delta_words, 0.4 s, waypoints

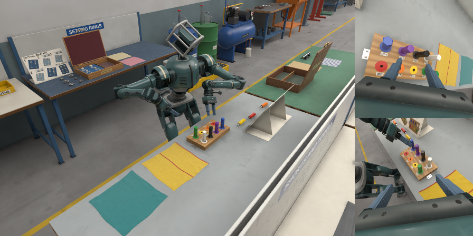R -50 790 1318, 65 71 29, 40 2 -92, 110. L 211 907 1444, 11 80 -60, -65 -39 -65, 61. Base. Camera 1889, -2 54 84, 100 3 0

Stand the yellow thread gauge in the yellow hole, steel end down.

R right 0 L right 59 down 10 away 27 tipaway 6 ccw 17 tipleft 18 B500500500
